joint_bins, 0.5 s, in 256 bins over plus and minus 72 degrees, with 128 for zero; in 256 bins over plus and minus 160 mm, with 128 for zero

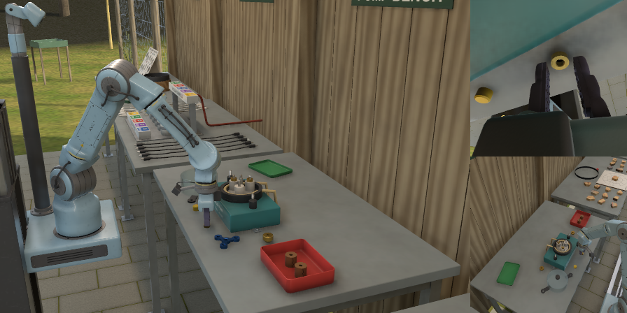R joints 51 29 22 114 -29 46 -14, 435 -254 25, -1 0 -100, -29 -96 0, 26. Torso joints 395. Base. Camera 103 -1548 671, 30 90 -32, 95 -32 -1

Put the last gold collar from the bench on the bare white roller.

128 130 127 129 128 125 129 71 128 128 128 128
